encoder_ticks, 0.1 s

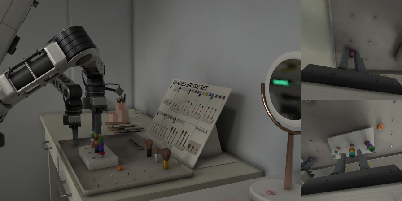R joints 125 12 -113 100 -58 72 70, 382 -3 870, 0 0 -100, 10 -99 0, 31. L joints 112 59 -119 133 -89 75 -113, 321 213 769, 0 0 -100, -7 -100 0, 18. Torso joints 242. Base. Camera 227 -1116 1147, 30 94 -16, 95 -30 0
3466,2190,763,3190,1391,2868,2843,31,3323,2722,695,3559,1040,2904,758,18,242,0,0,2048

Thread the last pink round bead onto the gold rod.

3482,2192,757,3188,1408,2870,2832,31,3335,2719,705,3559,1058,2914,759,12,242,0,0,2048
